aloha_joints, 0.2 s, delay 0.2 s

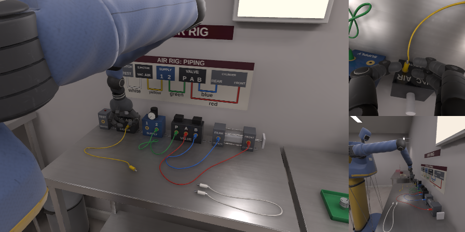R joints 98 17 -122 94 -57 -8 67, 838 -18 69, 24 0 -97, -16 99 -4, 23, tips 0 -23 159, 15 22 160, -15 22 160. Torso joints 870. Base. Camera -143 -530 636, 88 23 -43, 25 -97 1
[1.710, 0.288, -2.130, 1.637, -0.988, -0.143, 1.170, 0.15, 0.000, -0.023, 0.159, 0.015, 0.022, 0.160, -0.015, 0.022, 0.160, 0.870, 0.000, 0.000, 0.000]

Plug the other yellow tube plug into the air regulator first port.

[1.810, 0.346, -2.181, 1.836, -0.934, -0.226, 0.882, 0.15, 0.000, -0.024, 0.159, 0.015, 0.023, 0.160, -0.015, 0.022, 0.160, 0.870, 0.000, 0.000, 0.000]
